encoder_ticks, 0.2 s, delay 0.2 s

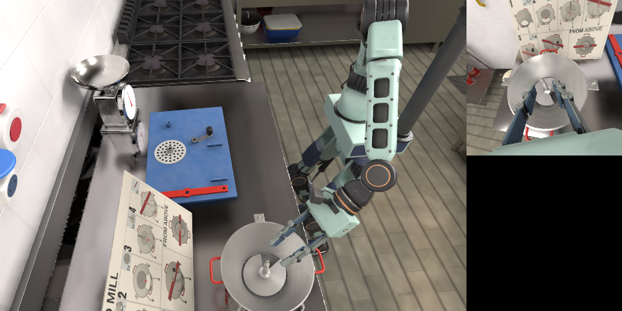R joints -46 33 26 99 102 -47 104, 423 518 189, 67 20 -71, 29 -96 1, 42. Torso joints 400. Base. Camera 582 785 881, -8 -64 -77, -99 11 1
1523,2427,2349,3175,3211,1518,3231,42,400,0,0,2048

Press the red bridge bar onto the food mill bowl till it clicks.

1535,2414,2349,3186,3216,1524,3227,48,400,0,0,2048
